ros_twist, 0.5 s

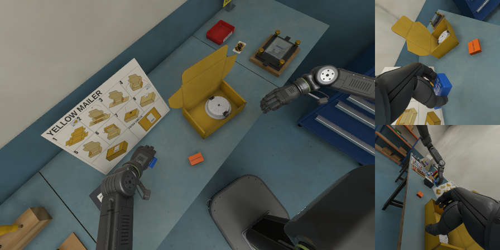R 400 -178 166, 9 43 -90, 19 88 44, 50, tips 12 8 104, 18 70 105, 3 71 105, -10 70 103, -23 73 92. L 504 328 136, 20 7 -98, -46 89 -3, 35, tips 13 -16 104, 17 -64 105, 4 -64 106, -10 -60 102, -23 -59 92. Base. Camera 303 260 800, 33 -19 -93, -55 -83 -3

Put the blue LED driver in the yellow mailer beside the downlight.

right_twist: {linear: {x: 0.000, y: 0.000, z: 0.000}, angular: {x: 0.00, y: 0.00, z: 0.00}}
right_gripper: {position: 0.049}
right_thumb: {thumb_x: 0.000, thumb_y: 0.000, thumb_z: 0.000}
right_index: {index_x: 0.000, index_y: 0.000, index_z: 0.000}
right_middle: {middle_x: 0.000, middle_y: 0.000, middle_z: 0.000}
right_ring: {ring_x: 0.000, ring_y: 0.000, ring_z: 0.000}
right_little: {little_x: 0.000, little_y: 0.000, little_z: 0.000}
left_twist: {linear: {x: 0.000, y: 0.000, z: 0.000}, angular: {x: 0.00, y: 0.00, z: 0.00}}
left_gripper: {position: 0.020}
left_thumb: {thumb_x: 0.000, thumb_y: 0.000, thumb_z: 0.000}
left_index: {index_x: 0.000, index_y: 0.000, index_z: 0.000}
left_middle: {middle_x: 0.000, middle_y: 0.000, middle_z: 0.000}
left_ring: {ring_x: 0.000, ring_y: 0.000, ring_z: 0.000}
left_little: {little_x: 0.000, little_y: 0.000, little_z: 0.000}
cmd_vel: {linear: {x: 0.048, y: -0.096}, angular: {z: 0.129}}
